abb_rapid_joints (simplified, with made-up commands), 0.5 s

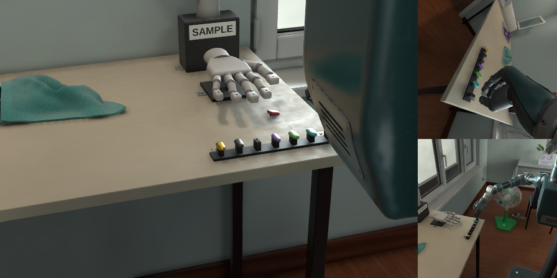R joints 61 55 -79 110 75 -37 -43, 524 -74 65, 44 3 -90, 5 100 6, 5, tips 17 30 125, 21 54 126, 5 46 118, -9 33 67, -20 34 61. Torso joints 641. Base. Camera -444 300 534, 88 -15 -46, -17 -98 -2
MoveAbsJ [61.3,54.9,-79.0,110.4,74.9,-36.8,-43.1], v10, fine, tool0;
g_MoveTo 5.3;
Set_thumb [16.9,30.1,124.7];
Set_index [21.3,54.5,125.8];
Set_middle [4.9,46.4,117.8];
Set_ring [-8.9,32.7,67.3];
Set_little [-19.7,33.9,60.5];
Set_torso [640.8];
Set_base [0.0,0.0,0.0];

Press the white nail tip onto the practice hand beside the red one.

MoveAbsJ [70.9,38.6,-77.6,90.6,89.5,-50.8,-44.2], v200, fine, tool0;
g_MoveTo 0.0;
Set_thumb [17.0,33.5,124.3];
Set_index [21.0,51.7,124.6];
Set_middle [4.9,46.2,117.7];
Set_ring [-9.6,33.1,67.5];
Set_little [-19.2,34.0,60.3];
